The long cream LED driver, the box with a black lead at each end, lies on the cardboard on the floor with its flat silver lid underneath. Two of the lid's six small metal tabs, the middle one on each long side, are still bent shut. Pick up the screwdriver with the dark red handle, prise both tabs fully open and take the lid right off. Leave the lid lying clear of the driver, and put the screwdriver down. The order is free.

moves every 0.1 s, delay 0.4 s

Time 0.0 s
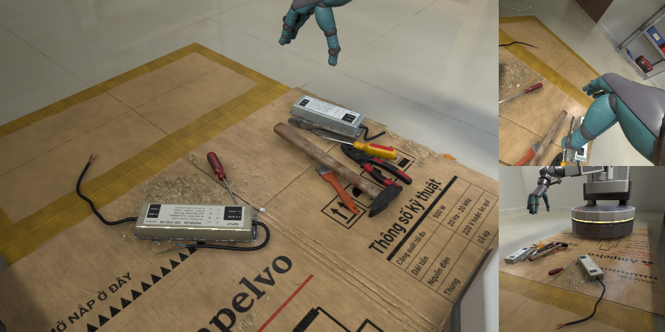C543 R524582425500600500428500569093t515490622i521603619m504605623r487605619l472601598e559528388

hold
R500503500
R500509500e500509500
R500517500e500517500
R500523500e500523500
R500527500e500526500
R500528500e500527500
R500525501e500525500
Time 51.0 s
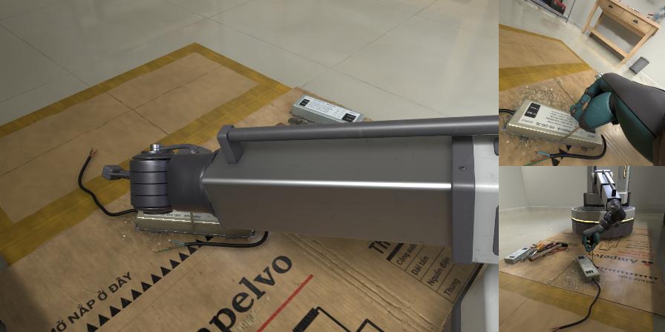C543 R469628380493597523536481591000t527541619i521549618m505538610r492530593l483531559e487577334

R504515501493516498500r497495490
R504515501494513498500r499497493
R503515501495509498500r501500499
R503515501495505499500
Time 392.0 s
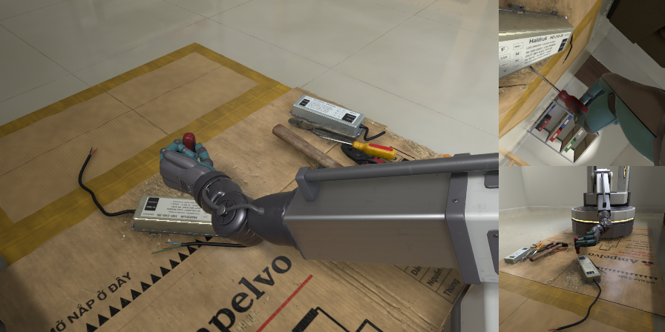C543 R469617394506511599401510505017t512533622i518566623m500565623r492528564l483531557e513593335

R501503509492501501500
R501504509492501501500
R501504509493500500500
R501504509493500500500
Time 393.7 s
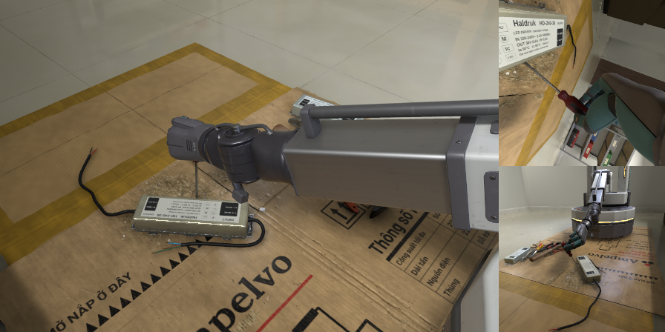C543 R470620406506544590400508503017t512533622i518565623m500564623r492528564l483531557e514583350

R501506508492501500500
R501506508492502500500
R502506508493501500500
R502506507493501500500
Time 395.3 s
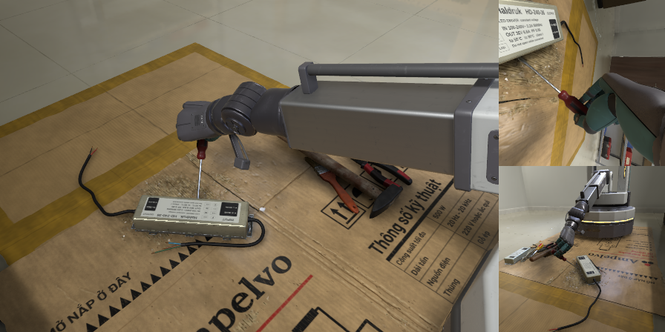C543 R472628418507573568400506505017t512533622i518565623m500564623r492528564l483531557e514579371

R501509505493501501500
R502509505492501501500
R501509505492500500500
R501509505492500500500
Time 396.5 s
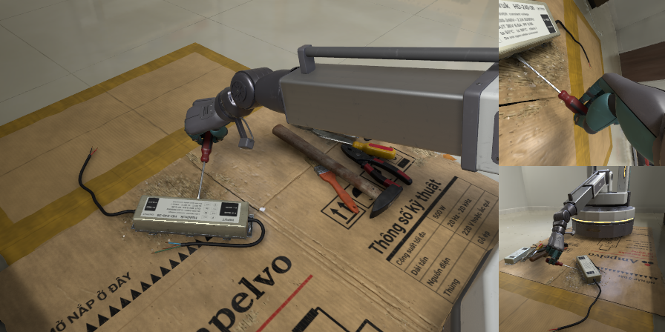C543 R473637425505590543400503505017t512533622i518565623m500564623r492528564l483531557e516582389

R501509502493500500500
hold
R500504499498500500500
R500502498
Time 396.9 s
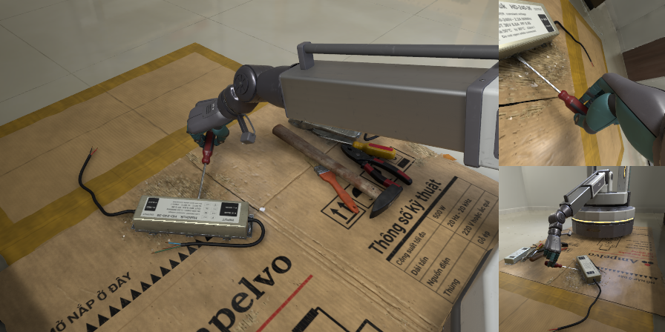C543 R474641426503594534400502505017t512533622i518565623m500564623r492528564l483531557e517584394

hold
hold
R500504499497500500500
R500507501495500501500
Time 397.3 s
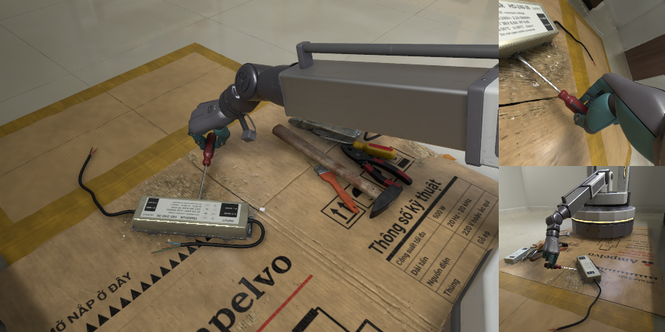C543 R474642427503595531400501505017t512533622i518565623m500565623r492528564l483531557e517585396

R500508501494500501500
R500508501493500501500
R500509501493500501500
R500509501493499501500
R500509501493499501500
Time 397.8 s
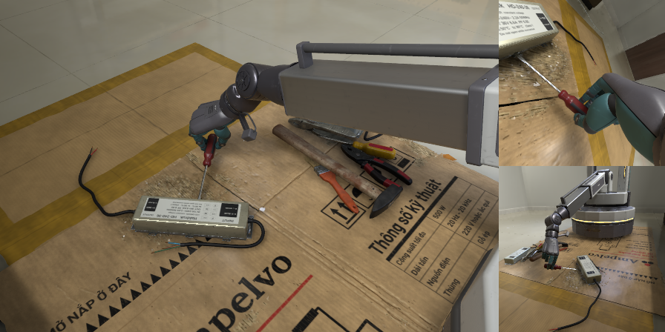C543 R474644427502596527400501505017t512533622i518565623m500565623r492528564l483531557e517586399

R500509501493500501500
R500508501494500501500
R500507500494500501500
R500505500
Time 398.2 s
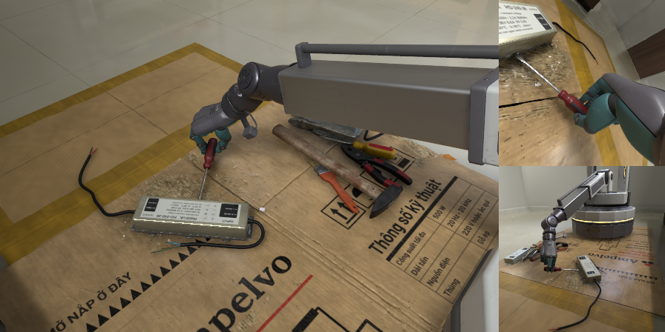C543 R474647428501598517400500505017t512533622i518565623m500565623r492528564l483531557e517589405

hold
hold
hold
R499496498502499499500
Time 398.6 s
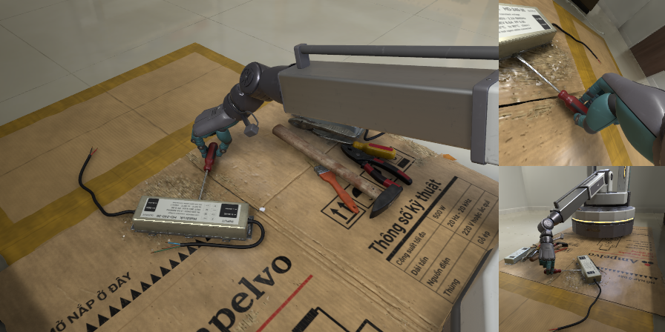C543 R474650428499600509400499505017t512533622i518565623m500565623r492528564l483531557e518592408

R498493499505499499500
R498491499506499499500
R498491499507499499500
R498491499507498499500
R498491498507498499500
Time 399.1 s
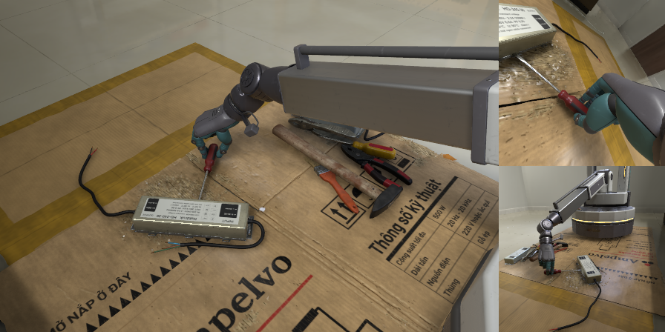C543 R474650428500599511400500505017t512533622i518565623m500565623r492528564l483531557e517591407

R498491497507499499500
R498491497507500499500
R499491497507500499500
R499491496507499499500
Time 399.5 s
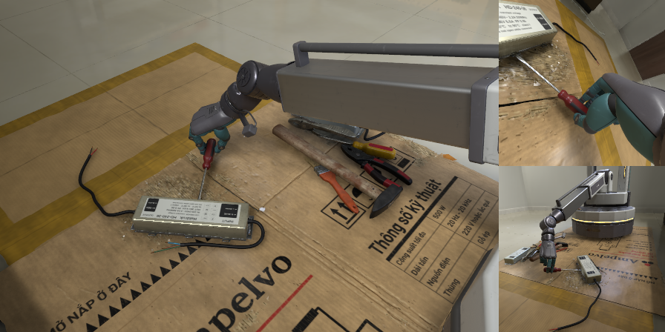C543 R473646428501598520400501503017t513533622i518565623m500565623r492528564l483531557e516587403

R498491495507499499500
R498492495507499499500
R499492495507499499500
R499492495507499499500
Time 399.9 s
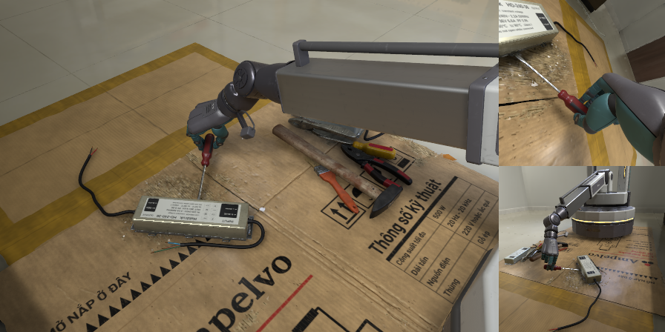C543 R473642427503595530400502502017t513533622i518565623m500565623r492528564l483531557e516584397

R498492495507499499500
R498492495507500499500
R498493495507500499500
R499493494507499500500
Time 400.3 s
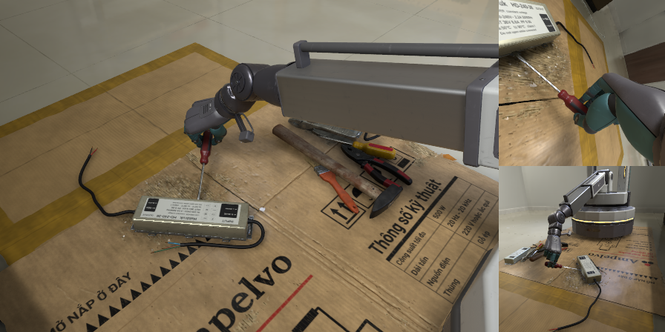C543 R472639426503592540400503501017t513533622i518565623m500565623r492528564l483531557e515582392

R499493494507499500500
R499493494507499499500
R499494494507499499500
R499494494507499499500
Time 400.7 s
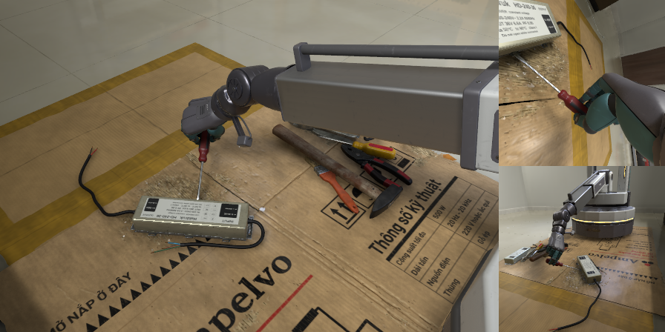C543 R471636424505587549400505501017t513533622i518565623m500565623r492528564l483531557e514581386

R499493493507500500500
R498493493506500500500
R499494493506499500500
R499494493507499499500
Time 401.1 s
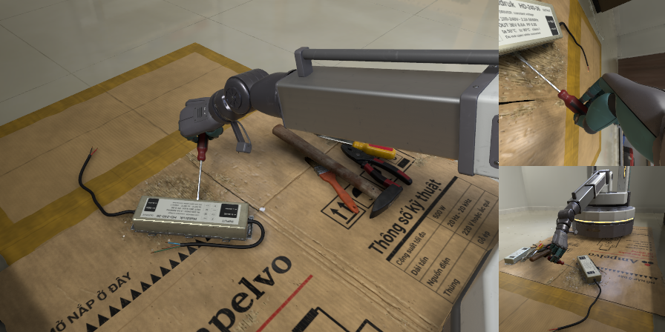C543 R471633422504582557400506500017t513533622i518565623m500565623r492528564l483531557e514580380

R499494493507499499500
R498494493507499499500
R499495493507500500500
R499495492507500500500
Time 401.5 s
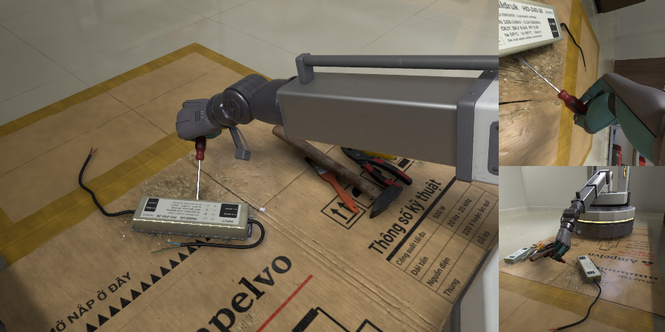C543 R471630419504576565400506499017t513533622i518565623m500565623r492528564l483531557e514579374

R499495491506500499500
R499496491506500499500
R499497492506500499500
R499497492506500499500
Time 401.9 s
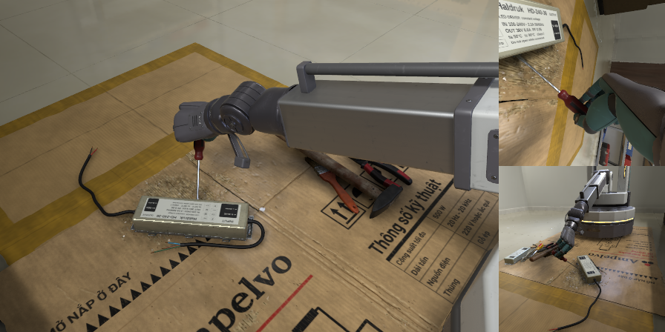C543 R470627417505569572400507500017t513533622i518565623m500565623r492528564l483531557e514580368

R499497491506501499500
R499497492506501499500
R499499495504500499500
hold
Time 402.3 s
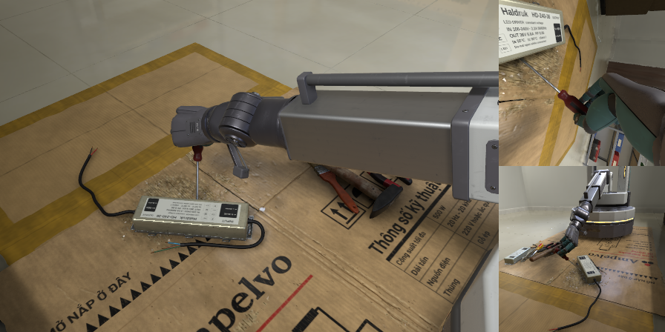C543 R470625413506562578400509500017t513533622i518565623m500565623r492528564l483531557e513580362

hold
hold
hold
hold
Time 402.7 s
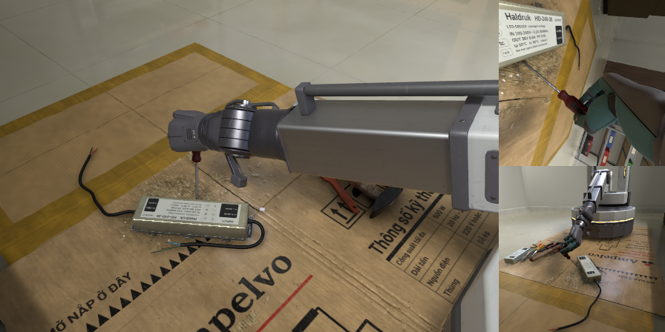C543 R469624411507557582401510501017t512533622i518565623m500565623r492528564l483531557e513581358

R501503500
hold
R500503500
hold
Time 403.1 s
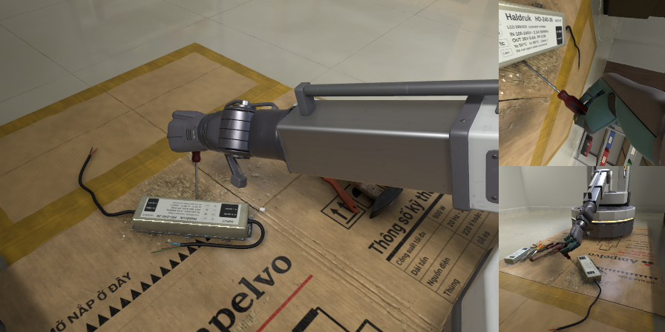C543 R469624411507557582401510501017t513533622i518565623m500565623r492528564l483531557e512581358

hold
R500503500499499500500
R500504501498497501500
R499505502497496501500
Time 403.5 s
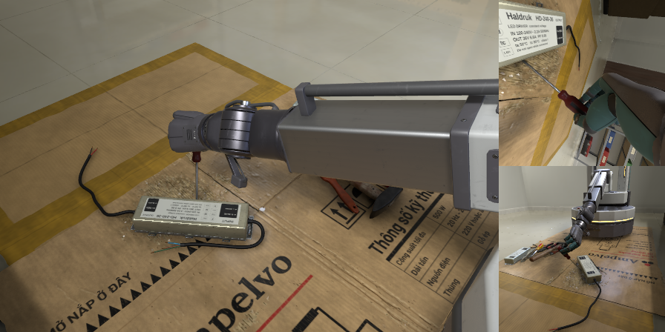C543 R469624411507557582401510501017t512533622i518565623m500565623r492528564l483531557e513582359

R500504502498497501500
R500504501
R500503500499499500500
hold
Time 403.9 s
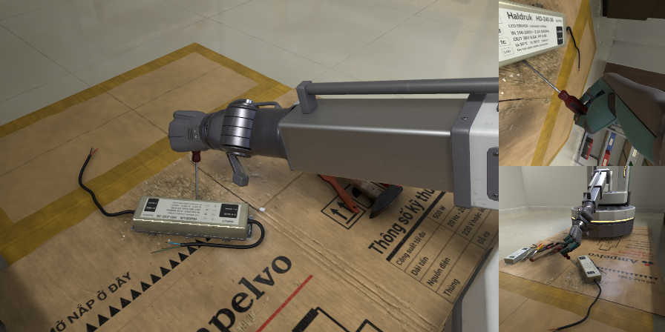C543 R469624412504558581400509498017t512533622i518565623m500565623r492528564l483531557e514582360

hold
hold
Rt505517494i504489498m506493497r499502512l499501512
Rt507532484i503480495m505485493r499502508l500501510
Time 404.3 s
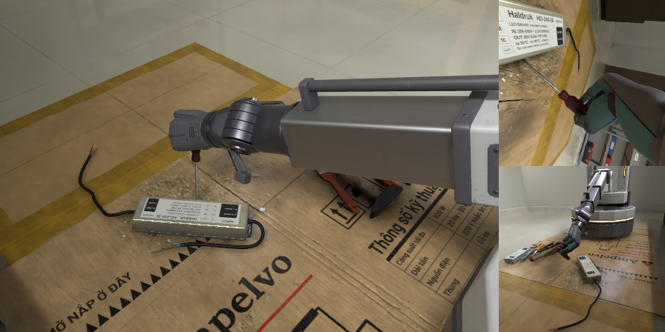C543 R469625412502559580400508496017t512533622i518565623m500565623r492528564l483531557e514582361

Rt510544472i501472490m504478488r499501502l500501504
Ri498473491m501479489r500499496l501500497
Rr500499496
Rm501480490r500499496l501500496
Rt508546471r500499496
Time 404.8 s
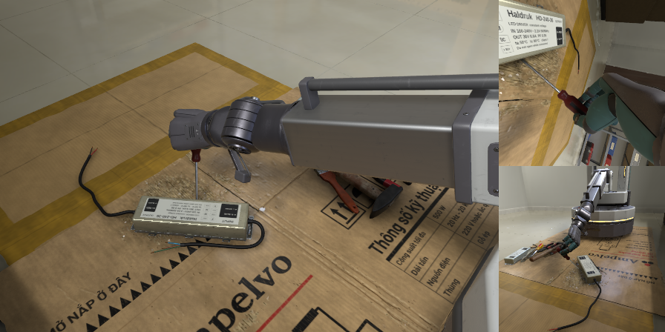C543 R469624412502559580400508496017t514533622i522565623m504564622r492530573l482531565e514582362

hold
Rt508547470i489474491m501484492r500500496l501500498
hold
Rt509547469i490473489r500500497
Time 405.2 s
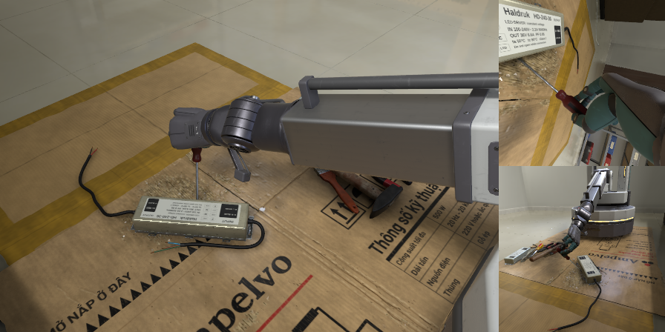C543 R469624413502559580400508497016t515531623i530563623m506562621r492529569l483531560e514582362

hold
R501504498500500500500
R505503498500502502500t511546469i497473490m502482491r500501498
R508502498500504505500
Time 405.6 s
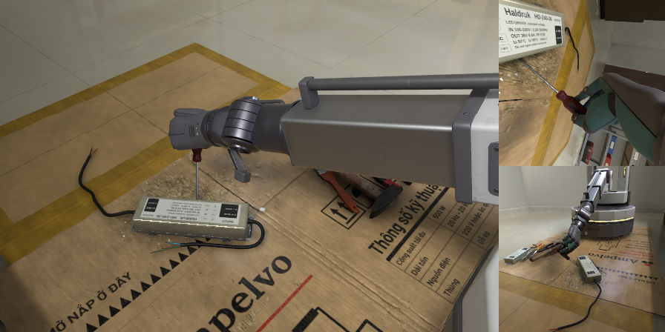C543 R469624412502559580400508497016t515531623i527563623m503562621r492528565l483531557e514582362

R508502498500501507500
R506503497500497508500
R504504497500494507500i494472489
R503503499501493507500
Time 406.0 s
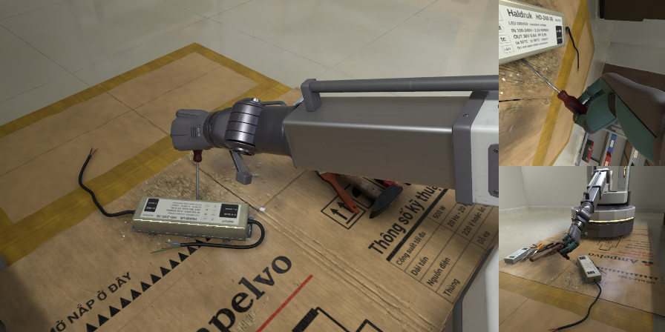C543 R471624412502559581400505499016t514532622i525564623m502563622r492529564l483531557e516583361

R502502500502493507500
R502504498501492506500
R502502496500489506500
R503503497500485508500
